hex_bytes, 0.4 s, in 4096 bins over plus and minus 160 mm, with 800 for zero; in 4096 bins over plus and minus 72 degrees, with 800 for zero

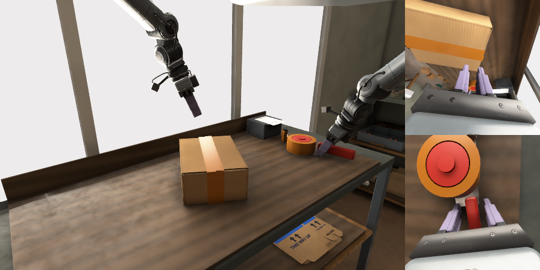R 461 435 963, -32 90 30, 70 1 72, 52. L -27 244 878, 38 93 4, -11 0 99, 20. Base. Camera 1325, -1 35 94, 100 3 0

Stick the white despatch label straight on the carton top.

9A97FB56C82981987379D800800800800800800C98800800800
